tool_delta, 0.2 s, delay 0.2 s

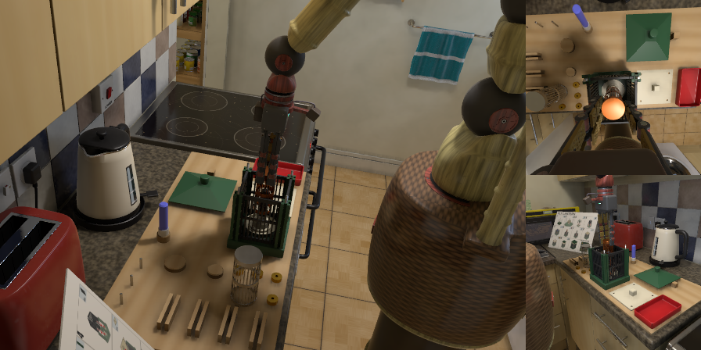R 78 617 987, -1 100 0, 16 0 99, 43. Camera 1738, 6 54 84, 99 -11 0

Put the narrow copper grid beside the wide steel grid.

R503484417500500500491
